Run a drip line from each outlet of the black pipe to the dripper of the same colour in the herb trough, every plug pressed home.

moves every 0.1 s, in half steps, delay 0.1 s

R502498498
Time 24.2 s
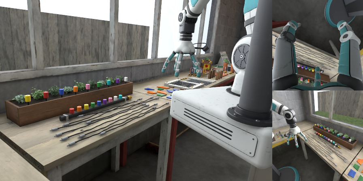C515 R559538497500600500411500454158t500410647i585472647m553573647r447573647l415472647e581423413

Ri502499499l498499499
Ri510497495l490497495
Ri519494489l481494489
Ri518494489l482494489
Ri516495489l484495489
Ri513496490l487496490
hold
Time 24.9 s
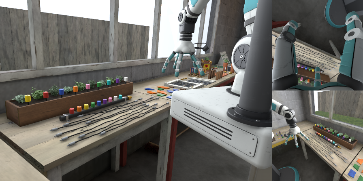C515 R559538497500600500411500454158t500410647i604466636m553573647r447573647l396466636e581423413

hold
hold
R502494498
R502482498e500482500
R502464498e500464500
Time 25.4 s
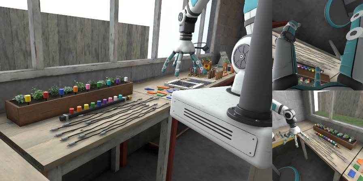C515 R559537497500600500411500454158t500410647i613463629m553573647r447573647l387463629e581423413

R502450498e500454498
R502444498e501456496
R502450498e501458496
R502458498e500460500
R502462498e500460502
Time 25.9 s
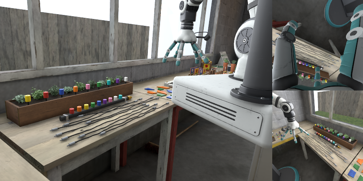C515 R559524497500600500411500454158t500410647i613463629m553573647r447573647l387463629e582412412

R502464500e499460504
R502476498e499466508
hold
hold
hold
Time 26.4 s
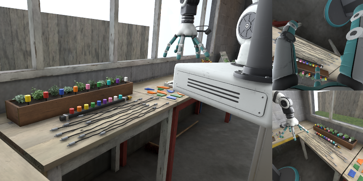C515 R559519497500600500411500454158t500410647i613463629m553573647r447573647l387463629e581403413

hold
hold
R502506500500516500500t500503500m498498500r502498500
R501516504500530500500t500507500m496495500r504495500
R499528506500536500500t500510500m494492500r506492500
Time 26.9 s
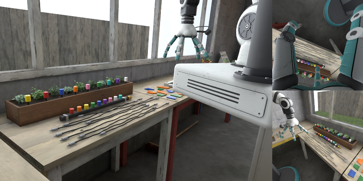C515 R558520497500600500408500461158t500412647i613463629m552572647r448572647l387463629e581404413

R499534508502536500500t500511500m494491500r506491500
R499542508500536500500t500509500m494491500r506491500
R498546510500538500500t500507500m494491500r506491500
R498552512500538502500t500505500m494491500r506491500
R498556512502536502500t500505500m494491500r506491500
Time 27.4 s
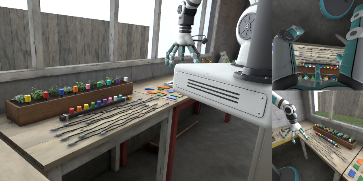C515 R557531500500600500400500495129t500426647i613463629m542558647r458558647l387463629e579406421

R500558512502536500500t500506500m493491500r507491500
R498558512500536500500t500507500m493491500r507491500
R498556512500536500500t500508500m493491500r507491500
R498556512502536500500t500508500m493491500r507491500
R498554512502536500500t500508500m493491500r507491500
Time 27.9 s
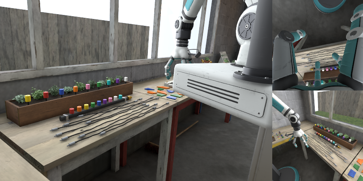C515 R556547504500600499404500528101t500436647i613463629m533545647r467545647l387463629e576412433

R498550512500536500500t500508500m493490498r507490498
R498546510500536500500t500508500m493490494r507490494
R499542508502536500500t500509500m493490490r507490490
R499536508502536500500t500510500m494491489r506491489
R499530506500536500500t500511497m494492491r506492491
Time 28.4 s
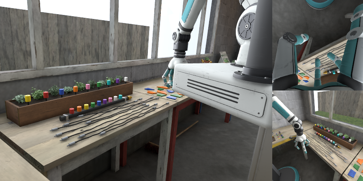C515 R555560507500600500419500559068t500449647i613463629m522530640r478530640l387463629e573418443

R499526504500536500500t500512493m494492495r506492495
R501522504502536500500t500512489m494491497r507491497
R501518504502536502500t500511488m494492499r506492499
R502512502500534502500t500510492m497495500r503495500
R502506500500522500500t500509496m497496500r503496500
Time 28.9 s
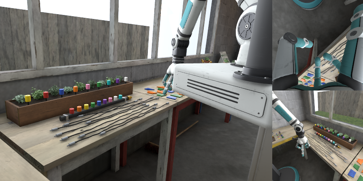C515 R555566508500600500443499582037t500467635i613463629m514519633r487519633l387463629e572423448

Rt500508499m498497500r502497500
Rt500507500
Rt500505500
Rt500506500m499499500
Rt500502499i499500501m498498499r502498499l501500501
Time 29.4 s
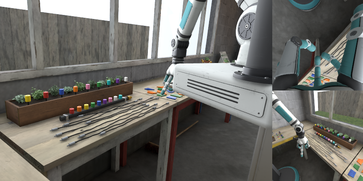C515 R555567509500600500449500586024t500478633i613463629m511515633r489515633l387463629e572423448

Rt500505497i496501503m497496497r503496497l504501503
R503496496t500500499i499500500m500500499r500499500l501500500
Rt500501501i501500499m501501501r499501501l499500499
hold
Rm501501501
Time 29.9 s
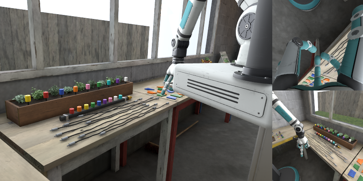C515 R555567508500600500448500586020t500481632i613463629m511514632r489514633l387463629e572423448

hold
B501500501
B505499503
B511497507
B517495510
B523493514
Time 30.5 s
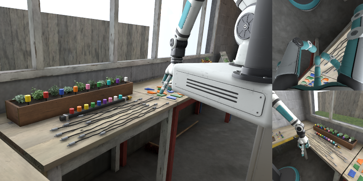C515 R552566510500600501447499585021t500481633i613463629m511515632r489515633l387463629e570423450

B528492517
B533491520
B537490523
B542489526
B545488528
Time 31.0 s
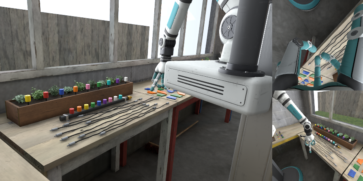C515 R539567524500600500441500581021t500481633i613463629m511515632r489515633l387463629e562423464

B548487529
B550487530
B552487532
B553487533
B553486533
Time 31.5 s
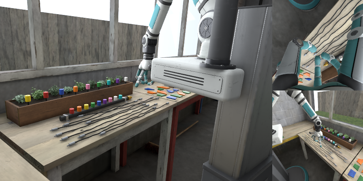C515 R516567544500600500432500574021t500481633i613463629m511515632r489515633l387463629e546423486

B552486532
B552486532
B550487531
B548488529
B545488527
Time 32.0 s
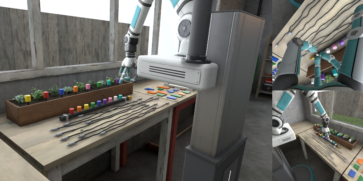C515 R490567561500600500424500565021t500481633i613463629m511515633r489515633l387463629e526423507

B541489526
B537490524
B533491520
B528492517
B523494514
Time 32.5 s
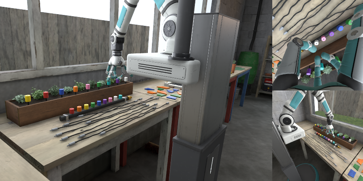C515 R469567572500600500419500558021t500481633i613463629m511515633r489515633l387463629e510423522

B517495511
B511497507
B505499503
hold
hold
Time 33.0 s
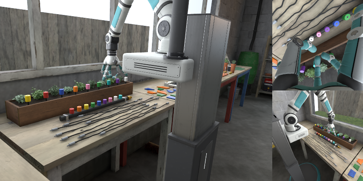C515 R462567575500600500417500556021t500481633i613463629m511515633r489515633l387463629e503423527

R516506513
R533514528498498500500
R555520547
R569526557
R578530565
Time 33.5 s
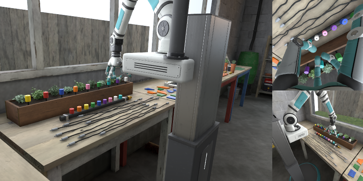C515 R470570582500600499417500555021t500481633i613463629m511515633r489515633l387463629e505425531

R581530568
R583532568
R581532568
R581532568
R581532568
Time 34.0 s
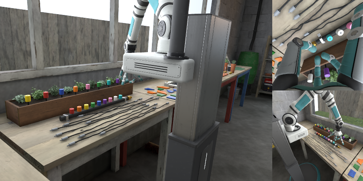C515 R491579600500600499417500555021t500481633i613463629m511515633r489515633l387463629e514433545

R581532568
R580534565
R573542558
R562550550
R544554537
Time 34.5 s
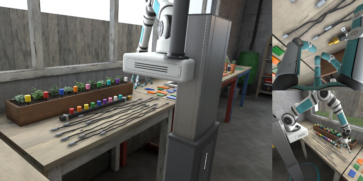C515 R512590618500600499417500555021t500481633i613463629m511515633r489515633l387463629e524444557

R532552526
R519540516
R513528508
R506514501
hold
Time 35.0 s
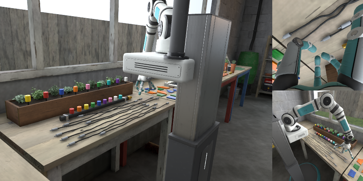C515 R519601624500600499417500555021t500481633i613463629m511515633r489515633l387463629e528456563

R500498498
hold
R499500496
R496510491502504500500
R493522484502506500500
R489532480500506500500
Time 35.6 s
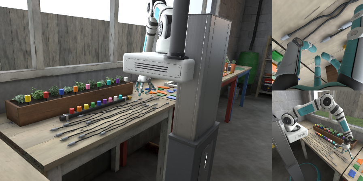C515 R518603623500600500418500557021t500481633i613463629m511515633r489515633l387463629e528457564

R487536479500508500500
R491534484502508500500
R496530491502506500500
R499524496
R499518496
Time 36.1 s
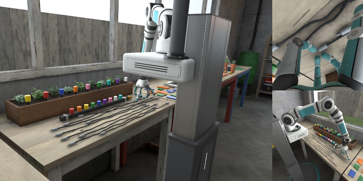C515 R516612620500600500421500561021t500481633i613463629m511515633r489515633l387463629e526463565

R494508489
R489504482
R486502479
R486504479r500501500
hold
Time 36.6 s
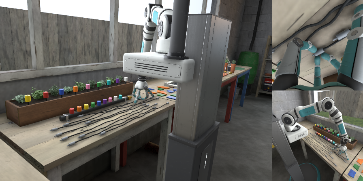C515 R513614617500600501421499561020t500482632i613463629m511515632r489514632l387463629e524464565

R497502491
Rm501501501
hold
Rr500502501l501500501
R501498496t500498502m501501502
R501496496
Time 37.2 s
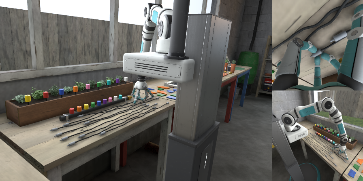C515 R513614616500600501421499561020t500482632i613463629m510514632r489514632l386463628e523463565

R501496496m501501502
Rm501501501r500499500
Rr500499500
hold
hold
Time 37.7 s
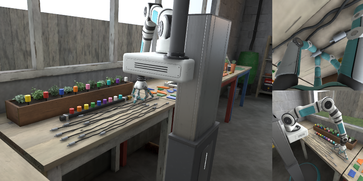C515 R512614616500600501421500561022t500481633i613463629m511515633r489515633l387463629e523463565

hold
hold
R498498498m501500500
hold
Rm500500499
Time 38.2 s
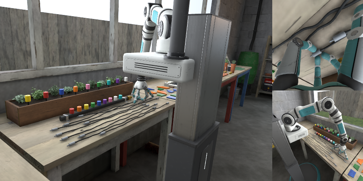C515 R512614616500600501421500561022t500481633i613463629m511515633r489515633l387463629e523463565

Rt500500499
hold
Rt500504499m497497500r502497500
Rt500505500m497496500r503496500
Rr503496500
Rt500505500m497496500r503496500
Rt500500499m497496500r503496500
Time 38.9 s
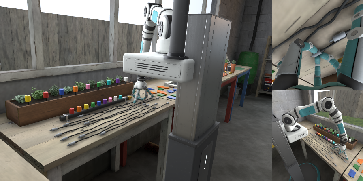C515 R512614616500600501421500561014t500485633i613463629m509512633r491512633l387463629e523463565

R500500498t500501499m500499499r501499499
Rt500504497i498501502m498497497r502497497l502501502
Rt500508495i494502505m497496495r503495495l505502504
Rt500510493m496494494r504494494l506502505
Ri494502505m496494495l506502505
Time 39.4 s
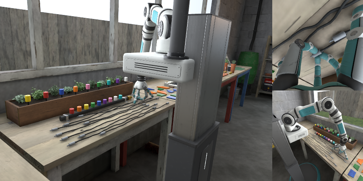C515 R512614616500600501421500561010t500486632i610464631m507511632r493511632l390465631e523463565

Ri494502505r504493495l506502505
Rt500508495i494502505l506502505
R500498498i494502505l506502505
R500498498
R500490498i494502505l506502505
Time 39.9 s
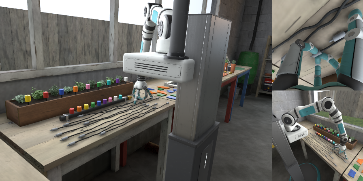C515 R512614616500600500421500561010t500487632i606466635m507511632r493511632l394466635e523463565

R499474496
R496454491t500508494i494502504l506502504
R491436482i496501503l502500501
R478422476
R465412471i497501502l502500501
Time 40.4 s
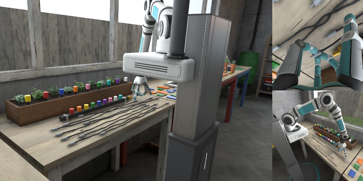C515 R511603613500600501421499562010t500487632i599468640m507511632r493511632l401468641e523455562

R447414476i499500500l504501502
R427426487
R411440496i499500500m497493496l504501502
R404450503i497501502l504501502
R401456506i495502503l504501502
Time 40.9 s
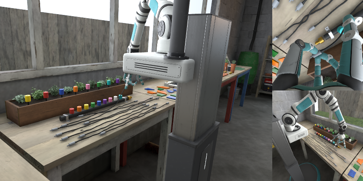C515 R492584610500600501421500561010t500487632i597468641m507511632r493511632l405469643e516441552

R401460508
R403462509500498500500i498501501r503493495l503501501
R409466508
R419476508i499500500m497493495l502501501
R432492506
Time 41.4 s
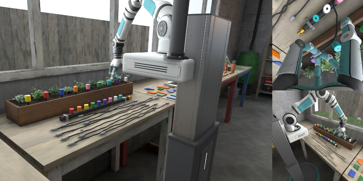C515 R466574612501600501421500561010t500487632i593470644m507510632r493511632l410470645e505441547

R453508504i498500501
R477520502500500502500i497501501
R494520501
hold
R502500498
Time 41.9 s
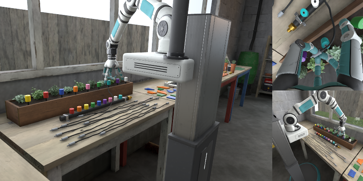C515 R458577613500600500421500561010t500487632i589471645m507510632r493511632l411471645e499447548

hold
hold
R504508499
R507516497498500500500t500507495m498494496r502493496
R507520497t500506495r501494496
R503518496m498495496
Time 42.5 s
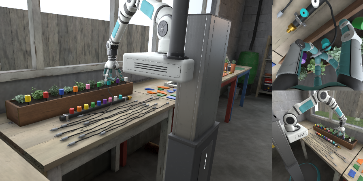C515 R458579613500600500421500561009t500487632i589471645m507510632r493511632l411471645e499448549

R501518494t500506496m499495497
R497514493
R497510495t500506497m500496499
R496504497
R500482500m500497499
